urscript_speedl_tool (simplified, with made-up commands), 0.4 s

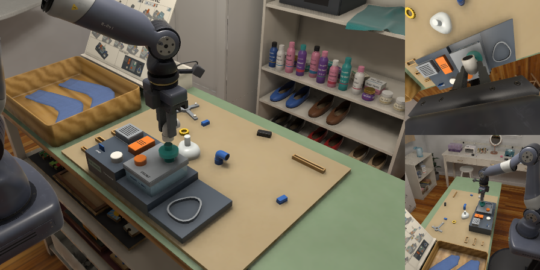R -93 523 809, 0 100 1, 66 1 -75, 25. Base. Camera 716, -1 56 83, 100 2 0

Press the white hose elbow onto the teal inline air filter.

speedl(in_tool([-0.005, 0.008, 0.009, -0.01, -0.01, -0.14]), a=5)
rq_move(255)
set_base([0.000, 0.000, 0.000])
